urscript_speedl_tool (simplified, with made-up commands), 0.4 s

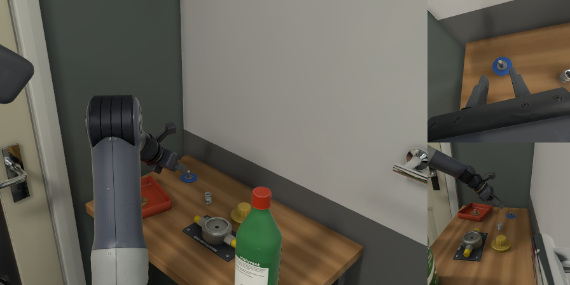R -107 742 1204, 42 69 58, 81 0 -58, 40. Camera 809, 0 48 88, 100 -1 0

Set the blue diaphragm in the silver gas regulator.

speedl(in_tool([0.025, 0.017, 0.067, -0.11, 0.01, 0.10]), a=5)
rq_move(162)
